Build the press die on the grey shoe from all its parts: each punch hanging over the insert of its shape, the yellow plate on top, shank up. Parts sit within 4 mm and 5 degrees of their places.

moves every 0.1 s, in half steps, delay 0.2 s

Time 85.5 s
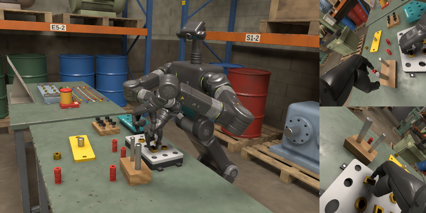C516 R501626536500600500414500448009t517529624i516561626m507545563r490543556l478542551e468573608 L493588490500600500586500449026t515482625i515425625m507457574r490460566l478461559e581569488

hold
hold
hold
hold
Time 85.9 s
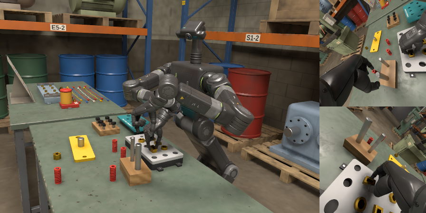C516 R501625537500600500414500448009t517529624i516561626m507545563r490543556l478542551e468573608 L493588490500600500586499449026t515482625i515425625m507457574r490460566l478461559e581570488

R498488505
R499480507
R500482504
hold
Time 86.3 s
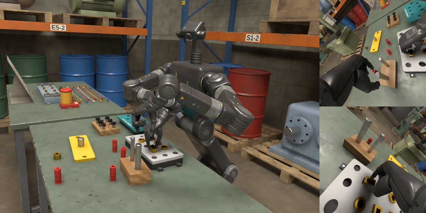C516 R501623537500600500414500448009t516529624i516561626m507545563r490543556l478542551e467572608 L493588490500600500586499449026t515482625i515425625m507457574r490460566l478461559e581570488

hold
hold
hold
hold
R503498501500498500500
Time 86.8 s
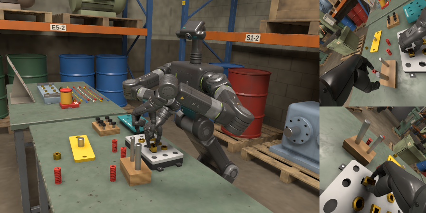C516 R501622537500600500414500448009t516529624i516561626m507545563r490543556l478542551e467572608 L493588490500600500586499449026t515482625i515425625m507457574r490460566l478461559e581570488

R506500499
R508502498500496500500
R506504499
Rt500517495
R502502504
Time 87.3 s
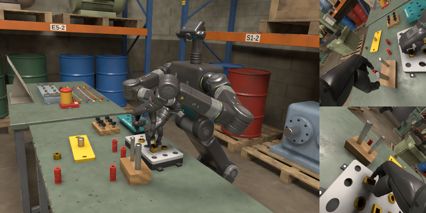C516 R502623536500600500416500446009t516529624i516561626m507545563r490543556l478542551e468572607 L493588490500600500586499449026t515482625i515425625m507457574r490460566l478461559e581570488

R502504504
R501498502
hold
hold
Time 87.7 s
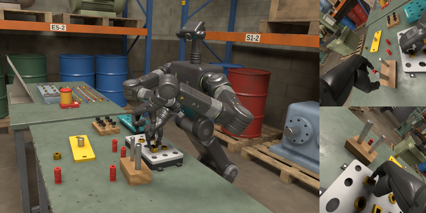C516 R502624536500600500415500447009t516529624i516561626m507545563r490543556l478542551e468572607 L493588490500600500586499449026t515482625i515425625m507457574r490460566l478461559e581570488

R502498504
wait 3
R502496504
R502494504
R502494504
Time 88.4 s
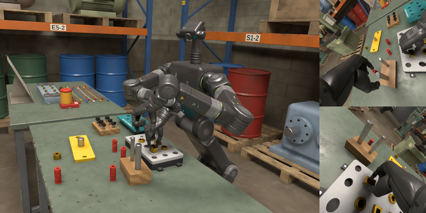C516 R502623536500600500416500446009t516529624i516562626m507545563r490543556l478542551e468572607 L493588490500600500586499449026t515482625i515425625m507457574r490460566l478461559e581570488

hold
hold
hold
hold
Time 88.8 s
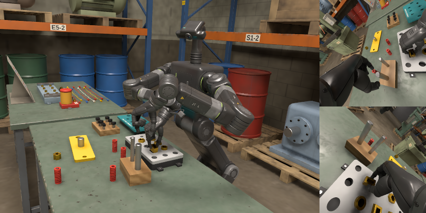C516 R502623536500600500416500446009t515529624i516561626m507545563r490543556l478542551e468571607 L493588490500600500586499449026t515482625i515425625m507457574r490460566l478461559e581570488

R498500505500502500500
R498502505
hold
R499500503
R501502502
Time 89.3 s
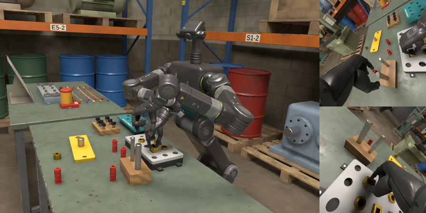C516 R502623537500600500415500447009t515529624i516561626m507545563r490543556l478542551e468572607 L493588490500600500586499449026t515482625i515425625m507457574r490460566l478461559e581570488

hold
R502502504
R502504504
hold
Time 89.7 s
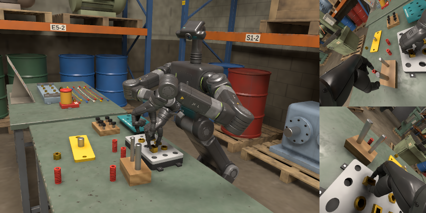C516 R502624537500600500415500447009t515529624i516561626m507545563r490543556l478542551e468572607 L493588490500600500586499449026t515482625i515425625m507457574r490460566l478461559e581570488

R501496502
hold
hold
hold
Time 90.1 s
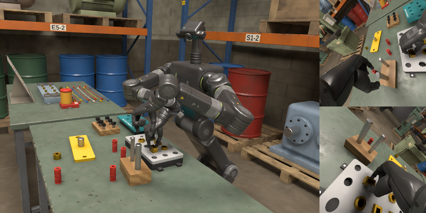C516 R502624537500600500415500447009t515529624i516561626m507545563r490543556l478542551e468572607 L493588490500600500586500449026t515482625i515425625m507457574r490460566l478461559e581570488

hold
hold
R501494502
R501490502
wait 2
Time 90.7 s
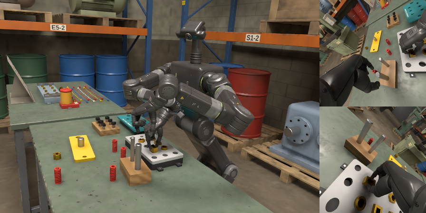C516 R502623537500600500415500447009t515529624i516561626m507545563r490543556l478542551e468571607 L493588490500600500586499449026t515482625i515425625m507457574r490460566l478461559e581570488

hold
R497470504
R490446503
R462448497501500502500
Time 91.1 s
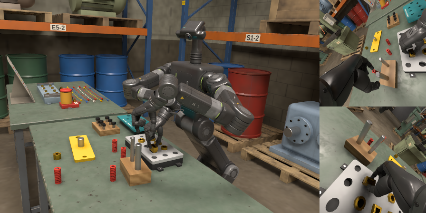C516 R502623537500600500415500447009t515529624i516561626m507545563r490543556l478542551e468571607 L493588490500600500586499449026t515482625i515425625m507457574r490460566l478461559e581570488

R435468496
R415484493504500503500e471488527
R410494494
R410496494503500501500
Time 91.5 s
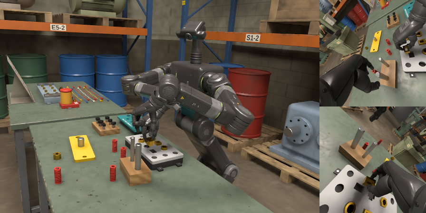C516 R494614536499600501415500447009t515529624i516561626m507545563r490543556l478542551e464565610 L493588490500600500586500449026t515482625i515425625m507457574r490460566l478461559e581570488

R410496494504502503500t503517495
R412496493
R412498493502500504500
R411502495502500504500
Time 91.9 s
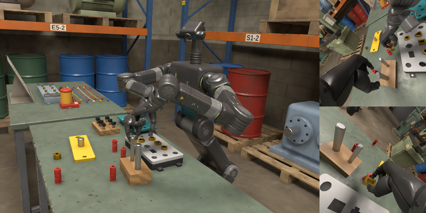C516 R475614534498600504415501447009t515529624i516561626m507545563r490543556l478542551e458563615 L493588490500600500586499449026t515482625i515425625m507457574r490460566l478461559e581570488

R416510495504500503500
R432526496e499520507
R451540497e502528504
R470552500
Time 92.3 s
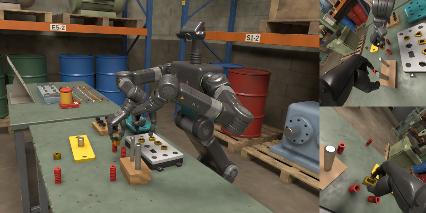C516 R454616532497600507415501447009t516529624i516561626m507545563r490543556l478542551e455563619 L493588490500600500586499449026t515482625i515425625m507457574r490460566l478461559e581570488

R485556501
R495556503
R499548503
R501528502
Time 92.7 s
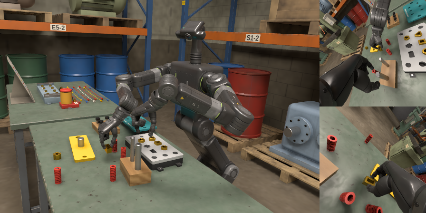C516 R448627531497600507415501447009t516529624i516561626m507545563r490543556l478542551e456569619 L493588490500600500586499449026t515482625i515425625m507457574r490460566l478461559e581570488

hold
hold
hold
R502496504
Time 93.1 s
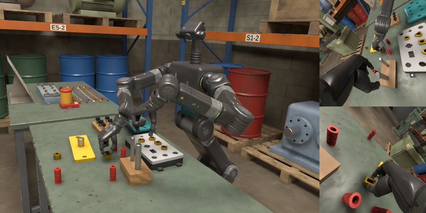C516 R448633531496600507415501447009t516529624i516561626m507545563r490543556l478542551e457571619 L493588490500600500586499449026t515482625i515425625m507457574r490460566l478461559e581570488

hold
R499498507492500498500
R498500508484500495500
R498502513478500493500
R499502512476500493500
R499502512477500492500
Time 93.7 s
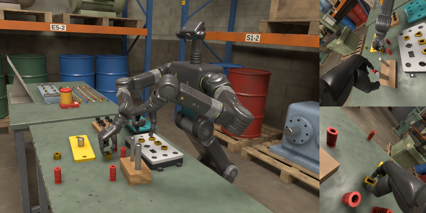C516 R448633532498600501415499447009t516529624i516561626m507545563r490543556l478542551e455572622 L493588490500600500586500449026t515482625i515425625m507457574r490460566l478461559e581570488

R498500508483500493500
R498504505491500496500
R500508504
R504506503
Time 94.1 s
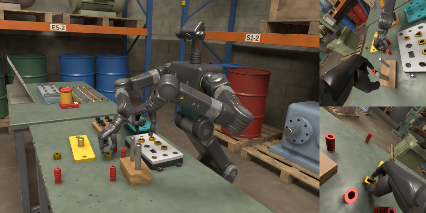C516 R448634533503599486415495448009t516529624i516561626m507545563r490543556l478542551e452576630 L493588490500600500586499449026t515482625i515425625m507457574r490460566l478461559e581570488

R501496502
hold
hold
R502498504
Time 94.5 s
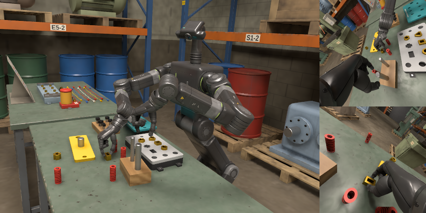C516 R448635533504599485415495448009t516529624i516561626m507545563r490543556l478542551e452576631 L493588490500600500586500449026t515482625i515425625m507457574r490460566l478461559e581570488

hold
hold
Rt500516495
Rt500508498i501492498
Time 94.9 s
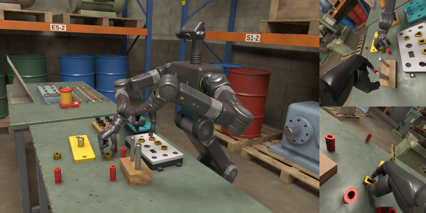C516 R448635533504599485415495448009t516529624i516561626m507545563r490543556l478542551e452576631 L493588490500600500586499449026t515482625i515425625m507457574r490460566l478461559e581570488

Rt500499500i500501500
hold
Rt500498500i500501500
Rt500498500i500501500
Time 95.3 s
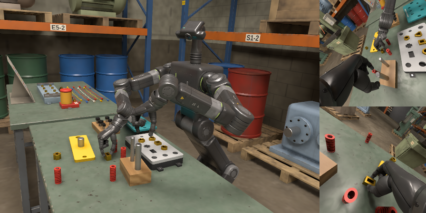C516 R448635533504599485415495448012t516527624i516564626m507545563r490543556l478542551e452576631 L493588490500600500586499449026t515482625i515425625m507457574r490460566l478461559e581570488

Rt500497500i500503500
Rt500494500i500508499m500500502r500499502l500499501
Rt500496500i500507499m500499507r500498506l501498505
Rt499498500i499504500m500499509r500499505l500498504
Rm500499508r500499503l501498506
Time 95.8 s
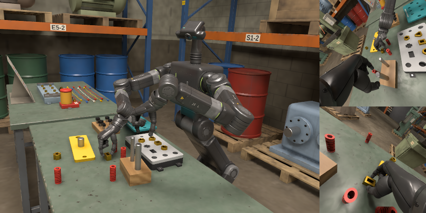C516 R448635533504599485415495448018t516523624i516569625m507545564r490542557l478541551e452576631 L493588490500600500586499449026t515482625i515425625m507457574r490460566l478461559e581570488

Rm499500505r500498504
Rl501500504
Rl500500502
Rm500500501r500500502
